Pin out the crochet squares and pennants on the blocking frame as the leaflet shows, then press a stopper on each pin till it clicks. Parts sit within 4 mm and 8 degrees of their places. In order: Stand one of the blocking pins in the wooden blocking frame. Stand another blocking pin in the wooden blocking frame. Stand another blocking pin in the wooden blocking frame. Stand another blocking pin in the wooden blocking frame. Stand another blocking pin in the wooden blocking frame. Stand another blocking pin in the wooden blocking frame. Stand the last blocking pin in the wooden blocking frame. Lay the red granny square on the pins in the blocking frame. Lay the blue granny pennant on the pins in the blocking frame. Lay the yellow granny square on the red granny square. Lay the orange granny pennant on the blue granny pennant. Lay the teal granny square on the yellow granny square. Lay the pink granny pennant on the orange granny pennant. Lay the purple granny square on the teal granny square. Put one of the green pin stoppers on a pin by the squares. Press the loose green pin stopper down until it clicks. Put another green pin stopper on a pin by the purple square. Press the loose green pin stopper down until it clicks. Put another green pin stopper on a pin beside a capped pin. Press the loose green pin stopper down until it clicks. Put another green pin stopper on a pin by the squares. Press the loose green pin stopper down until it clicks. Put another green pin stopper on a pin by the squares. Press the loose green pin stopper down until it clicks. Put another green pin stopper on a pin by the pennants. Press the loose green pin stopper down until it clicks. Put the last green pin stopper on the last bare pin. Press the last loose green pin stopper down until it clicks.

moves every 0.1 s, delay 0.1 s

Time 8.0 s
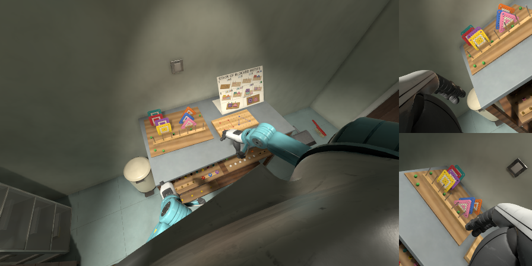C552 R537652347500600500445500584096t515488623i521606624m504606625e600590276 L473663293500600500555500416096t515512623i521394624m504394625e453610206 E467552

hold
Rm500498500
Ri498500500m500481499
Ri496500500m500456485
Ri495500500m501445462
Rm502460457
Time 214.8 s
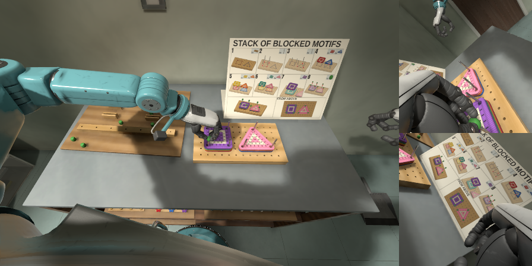C555 R638597316493599510450488586009t518530607i518564607m507543574e632544226 L507601318513599503402514489006t515461623i524441625m505440626e406547309 E514555

Lt500505500i500495500m500496500
Lt501507501
Lt501506501m501498500
Lt500505501
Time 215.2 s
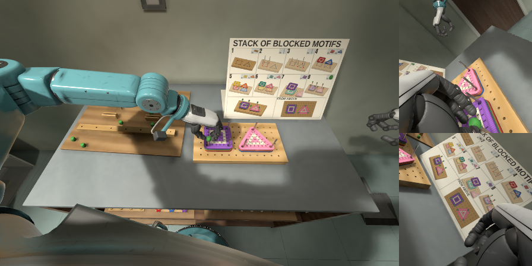C555 R638598316493599510450488586009t518530607i518564607m507543574e632544226 L507601318513599503402513489016t515467623i524436625m505436626e406547309 E514555

Lt500503501
hold
hold
L500491500t500503500i500498500m500497500
L498481500
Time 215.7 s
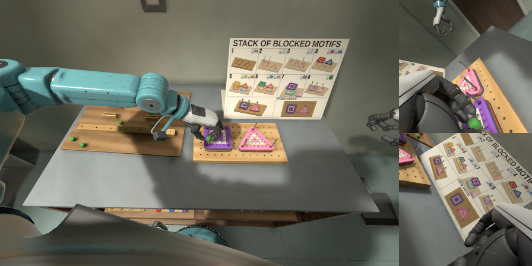C555 R638598316493599510450488586009t518530607i518564607m507543574e632544226 L507601318513599503402513489020t515471624i524436625m506436626e406547309 E514555

L491475500
L480477501500501501500
L465486502500502501500
L452497502500502502500e462490473
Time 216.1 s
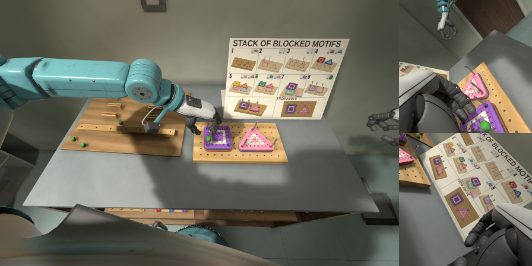C555 R638598316493599510450488586009t518530607i518564607m507543574e632544226 L503592318513599503401513489025t515473624i524434625m506433626e401542307 E514555

L446504502499503502500e460493467
L445505502499503502500e463495464
L445504503499503502500
L445504503499503502500
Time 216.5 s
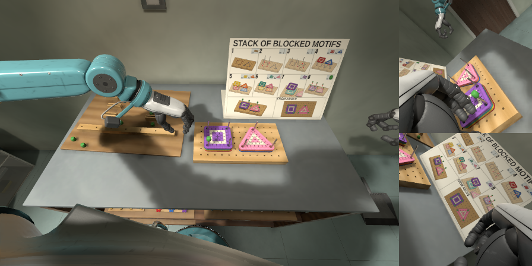C555 R638598316493599510450488586009t518530607i518564607m507543574e632544226 L481592319511599503401511493025t515473624i524434625m506433626e385539294 E514555

L445505503500502502500
L445505502500502503500
L445504503499503503500
L446504503499503502500
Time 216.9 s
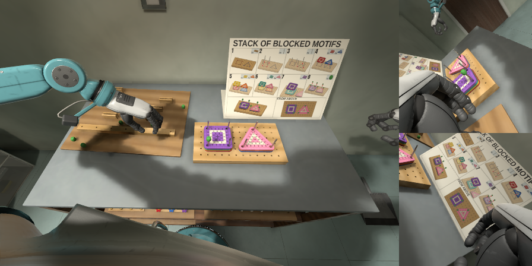C555 R638598316493599510450488586009t518530607i518564607m507543574e632544226 L458594320508600502400508496025t515473624i524434625m506433626e374537278 E514555

L446505503499503502500
L445504503500503503500
L445504503500503503500
L445505502
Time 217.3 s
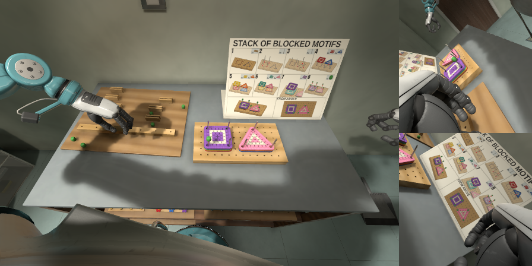C555 R638598316493599510450488586009t518530607i518564607m507543574e632544226 L435596321506600501400506500025t515473624i524434625m506433626e369535266 E514555

L445505502499502502500
L445505502499503503500
L446505503500503503500
L448508503500502503500
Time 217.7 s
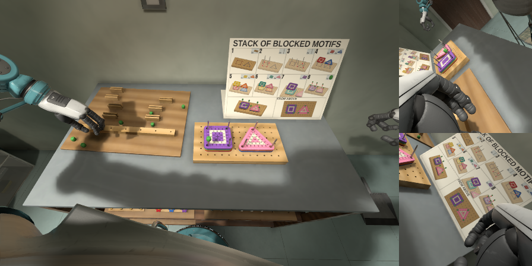C555 R638598316493599510450488586009t518530607i518564607m507543574e632544226 L411598322503600500400503504025t515473624i524434625m506433626e368534261 E514555

L456519502499502502500
L467530502499502502500
L482531501
L493524500
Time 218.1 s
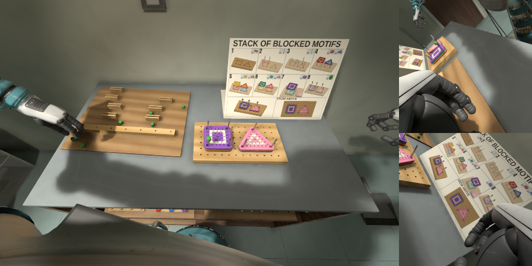C555 R638598316493599510450488586009t518530607i518564607m507543574e632544226 L392605323502600500400502507025t515473624i524434625m506433626e368534262 E514555

L498513500
hold
hold
hold
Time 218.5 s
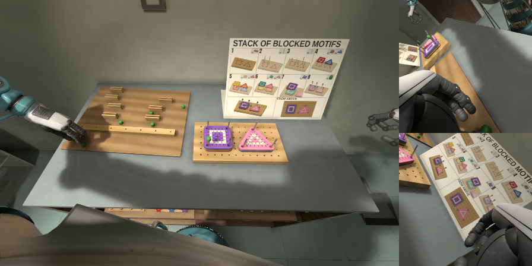C555 R638598316493599510450488586009t518530607i518564607m507543574e632544226 L390612323501600500400501507025t515473624i524434625m506433626e369536265 E514555

hold
L501506501
L501513501
L501518501501500501500
L501518500
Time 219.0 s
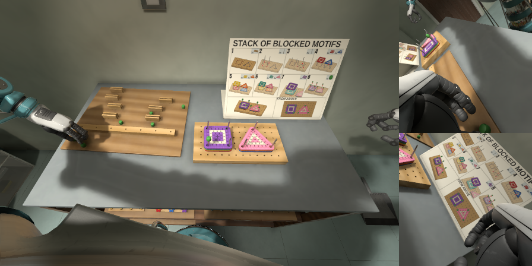C555 R638598316493599510450488586009t518530607i518564607m507543574e632544226 L391614323500600500400500507025t515473624i524434625m506433626e369536266 E514555

L501516500
L500513500
L499508500
hold
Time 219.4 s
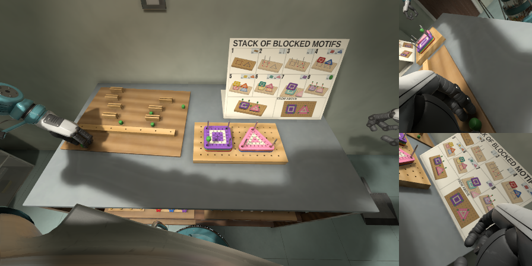C555 R638598316493599510450488586009t518530607i518564607m507543574e632544226 L391621323500600501400500507025t515473624i524434625m506433626e370538268 E514555

hold
Lt500497500i500503500m500503500
Lt500494500i500505500m500506500
Li500506500
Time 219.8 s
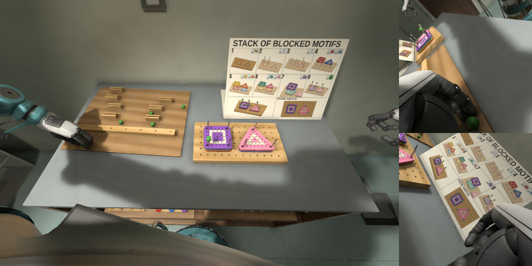C555 R638598316493599510450488586009t518530607i518564607m507543574e632544226 L391622323499600501400499507022t515472624i524435626m506435626e370538268 E514555

Lt500495500i500506500m500506500
Lt500496500i500506500m500506500
Lt500496500i500506500m500506500
Lt500501500i499501500m500506500
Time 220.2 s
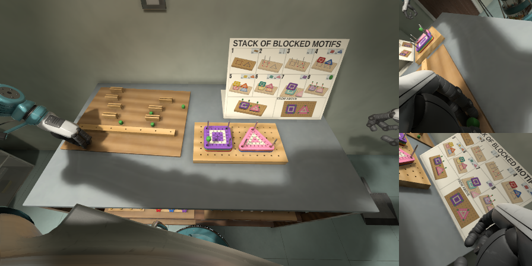C555 R638598316493599510450488586009t518530607i518564607m507543574e632544226 L391622323500600501400499507010t515467625i525442626m506442626e370538268 E514555

Lt501496499i499502499m500502499
Lt501491497i499504498m500502498
Lt501492498i499503499m500500498
Lm500501499
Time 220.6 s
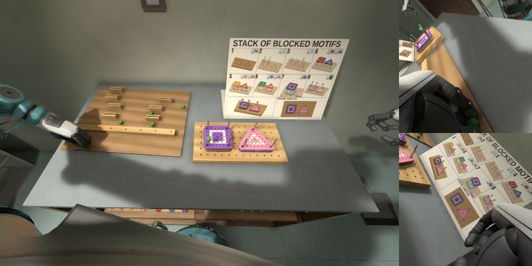C555 R638598316493599510450488586009t518530607i518564607m507543574e632544226 L391622323499600501400499507009t515466624i524443626m507443626e370538268 E514555

Li499503499m500502499
hold
hold
L501490500
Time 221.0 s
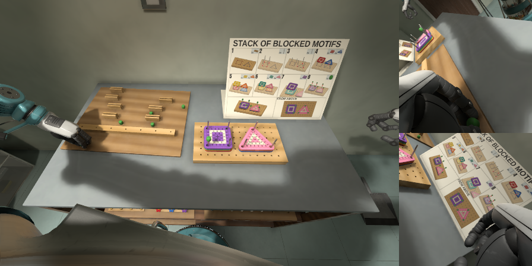C555 R638598316493599510450488586009t518530607i518564607m507543574e632544226 L391622323499600501400499507009t515466624i524442626m507443625e370538268 E514555

L501479500
L505468500
L513463500t500494498i499504498
L530471499499499500500m500503498
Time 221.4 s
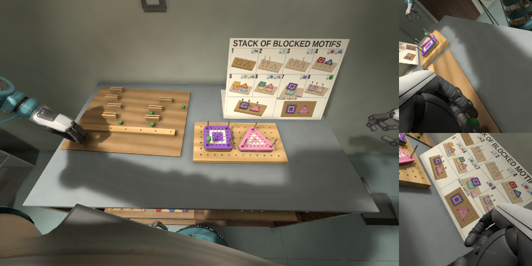C555 R638598316493599510450488586009t518530607i518564607m507543574e632544226 L392612324499600501400499507009t515466624i524442626m507443625e369536265 E514555

L545483498499498500500t500493498
L552491498500498499500t501493498
L553493498500498499500
L554493498500497499500t501492498m499503499
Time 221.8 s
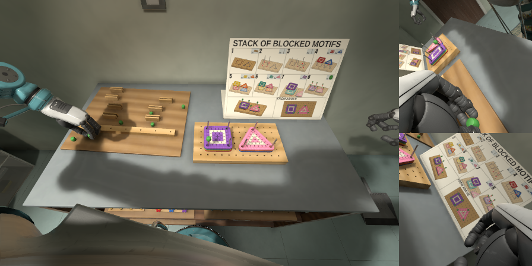C555 R638598316493599510450488586009t518530607i518564607m507543574e632544226 L411604323499600500400499505009t514466624i524443625m507443625e368534263 E514555

L554492498
L554492498500498499500
L553493498500498499500
L553493498500497499500
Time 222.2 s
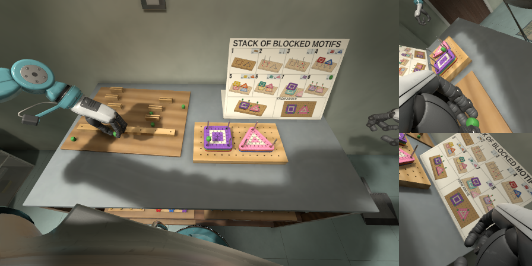C555 R638598316493599510450488586009t518530607i518564607m507543574e632544226 L434601322499600500400499501008t515466624i524442625m506443625e370536268 E514555

L553492498500497500500
L554492498e516506532
L554492498500498499500
L553492498500497499500
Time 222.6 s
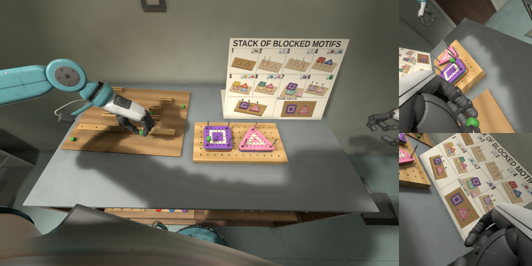C555 R638598316493599510450488586009t518530607i518564607m507543574e632544226 L457598321499600500400499498008t515465624i524442625m506443625e375539280 E514555

L553493498
L554493498500498500500
L554493498500497500500e534503536
L553492498500497499500e538501534
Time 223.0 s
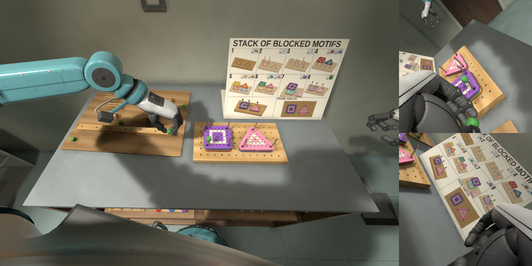C555 R638598316493599510450488586009t518530607i518564607m507543574e632544226 L479595320499600500400499495008t515465624i524442625m506443625e387542295 E514555

L553492498500498499500e541501532
L553493498500498499500e544501529
L553493498500498499500
L553492498500498500500
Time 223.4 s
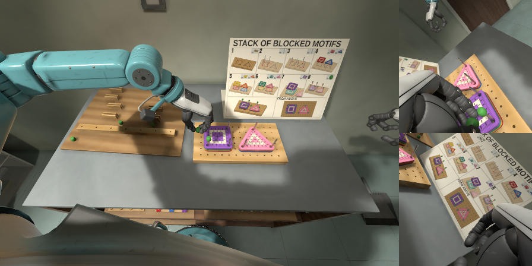C555 R638597316493599510450488586009t518530607i518564607m507543574e632544226 L502592319500600499400500492008t515465624i524442625m506443625e404542309 E514555

L552494498500498500500
L544500499501498499500
L533508499501498499500
L518515499
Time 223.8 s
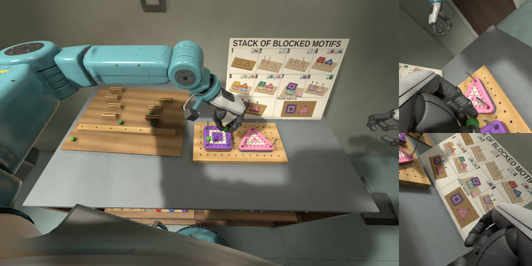C555 R638598316493599510450488586009t518530607i518564607m507543574e632543226 L522591318500600500401500489008t515465624i524442625m506443625e424543317 E514555

L508517499
L502511500
L500504500
Le499496500
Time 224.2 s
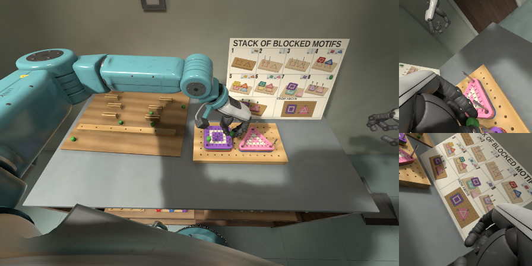C555 R638598316493599510450488586009t518530607i518564607m507543574e632544226 L526596318500600500401500488008t515465624i524442625m506443625e429546317 E514555

hold
hold
L500507500
L500512500
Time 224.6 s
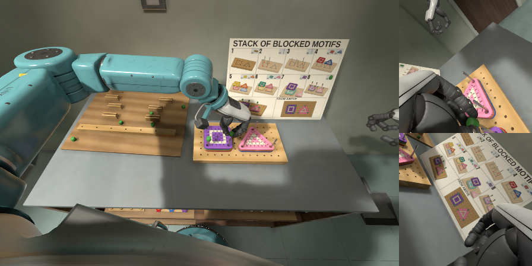C555 R638598317493599510450488586009t518530607i518564607m507543574e632544227 L526596318500600500401500488008t515465624i524442625m506443625e429546317 E514555

L500512499
L500509499
L501508498
L503506498
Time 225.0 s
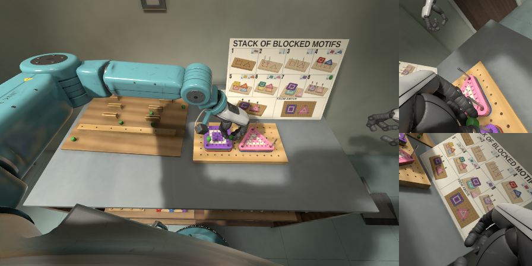C555 R638598317493599510450488586009t518530607i518564607m507543574e632544227 L526601318500600500401500488008t515465624i524442625m506443625e429548317 E514555

hold
hold
hold
Lt500496499i500502500m500501500
L500500500t500499500i500501500m500501500
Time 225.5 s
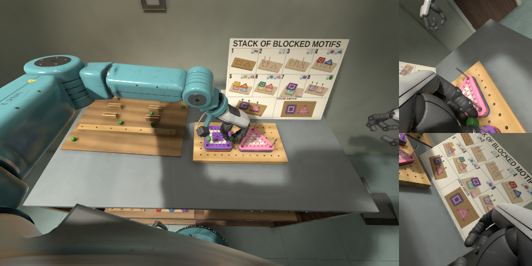C555 R638598317493599510450488586009t518530607i518564607m507543574e632544227 L526602318500600500401500488008t515465624i524442625m506443625e430549317 E514555

Lt500501500i500499500m500499500
Lt500502500i500498500m500498500
hold
Lt500501500
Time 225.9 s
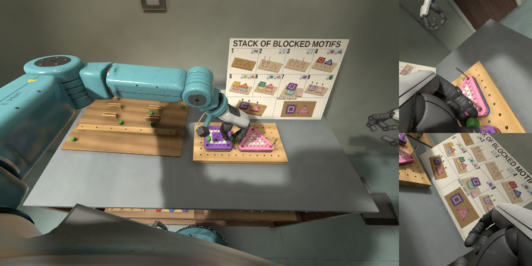C555 R638598317493599510450488586009t518530607i518564607m507543574e632544227 L526602318500600500401500488011t514467624i524440626m506442625e430549317 E514555

Li500499500m500498500
hold
L500499500500500498500t501500500
L499496500501500494500m500499500
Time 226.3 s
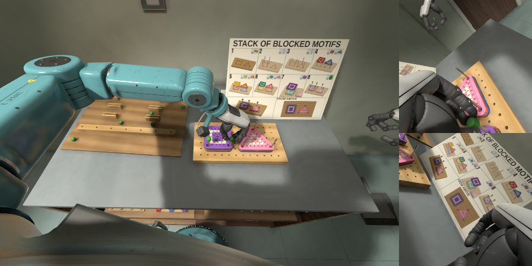C555 R638598317493599510450488586009t518530607i518564607m507543574e632544227 L526602318500600500401500488014t514468624i524439626m506439625e430549317 E514555

L498495500501500494500t501497500i500503500m500502500
Lt501496499i499503499m500502499
L500499500500500499500t500498500i500503500m500502500
Li500501500
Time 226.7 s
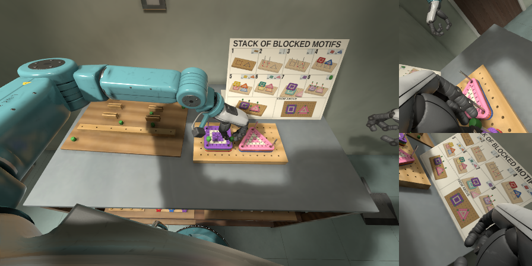C555 R638598317493599510450488586009t518530607i518564607m507543574e632544227 L526601318506600501401506488010t515466624i524441626m506440625e427550316 E514555

Lt500497499i500503499m500502499
Lt500499500i500501500m501500500
Lt500497499i499502499m500502499
Lt500494498i499503499m500503499
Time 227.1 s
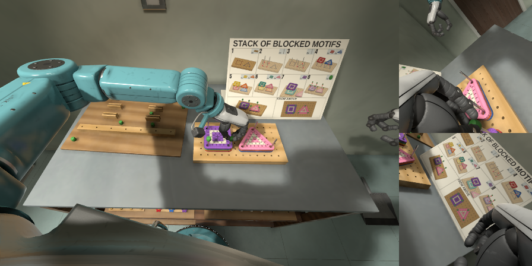C555 R638598317493599510450488586009t518530607i518564607m507543574e632544227 L526601318507600501401507488006t515464624i524443625m506442625e427550316 E514555

hold
hold
L500504500t501489496i499505498m500506497
L499507500t503480492i498510496m499511494
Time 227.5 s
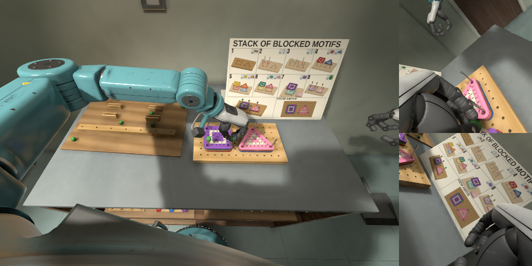C555 R638598317493599510450488586009t518530607i518564607m507543574e632544227 L526601318507600501401507488004t515462623i523445625m506442625e427550316 E514555

L499509500t503477489i498512495m499513493
L498512500500500500500t502480492i498510496m499512494
L497514500500499498500t502487495i498508497m500510495
L495515500500499496500t502486494
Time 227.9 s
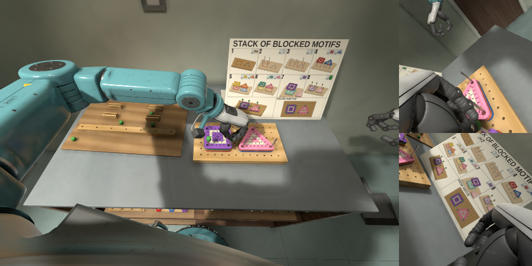C555 R638598317493599510450488586009t518530607i518564607m507543574e632544227 L527602318508600501401509488000t515458622i524446624m506442625e427551316 E514555

Lt502490496i499506498m500508496
hold
Lt501493498i499506498m500508497
Lt501495498i498505498m500507497
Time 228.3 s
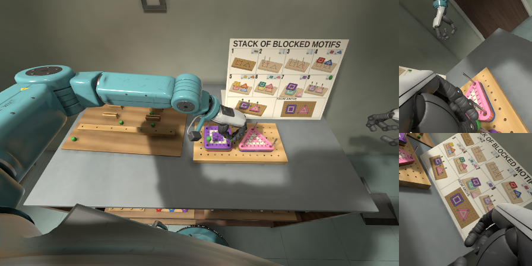C555 R638598317493599510450488586009t518530607i518564607m507543574e632544227 L526602318514599502402514488000t516457621i524445625m506440625e424553315 E514555

hold
hold
L498510499499500502500t501493498m500508497
L498506499500500501500t501492498i499506498
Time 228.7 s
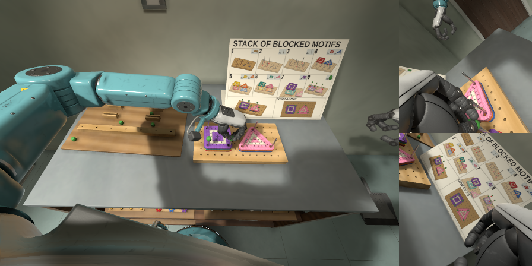C555 R638598317493599510450488586009t518530607i518564607m507543574e632544227 L526602318514599502402514488000t515458621i524445624m506441625e424553315 E514555

L499502499500500500500t501491498m500509497
L499500499t502490497i498507498m500509496
L499500499500499500500m500510496
Lt501494498i499504499m500506497
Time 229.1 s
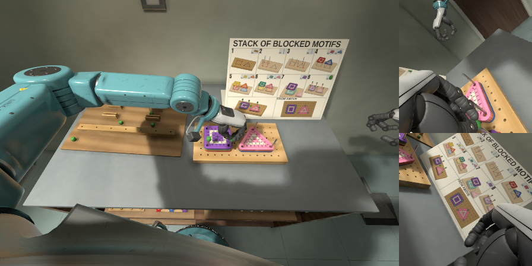C555 R638598317493599510450488586009t518530607i518564607m507543574e632544227 L526601317514599503402514488000t515457622i524446624m506441626e423553315 E514555

Lt500499500i500501500m500501500
Lt500502500i501498500m500498500
Lt500503500i501497500m500497501
Lt500504500i501497500m500496500
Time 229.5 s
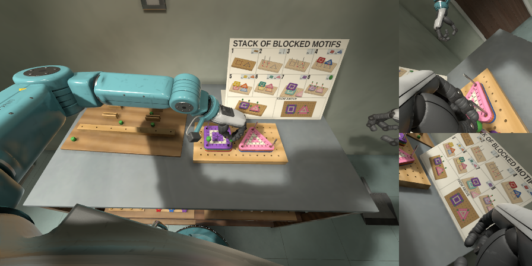C555 R638598317493599510450488586009t518530607i518564607m507543574e632544227 L526601317515599503402515487000t516457622i524446625m506442625e423553315 E514555

Lt500505501i500496500m500496500
Lt500508502i500494500m500495500
Lt499512503i500494501m500497500
Lt499514503i500495501
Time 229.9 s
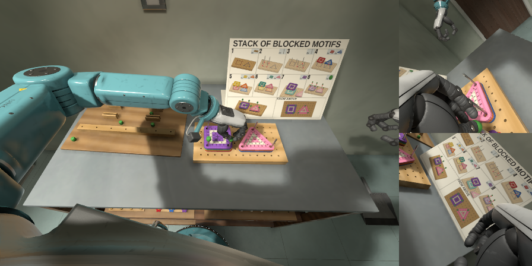C555 R638598317493599510450488586009t518530607i518564607m507543574e632544227 L526601317514599503402515487006t516460622i524441624m506437625e423553315 E514555

Lt500514503
Lt500512502
Lt500501500
Lt500496500
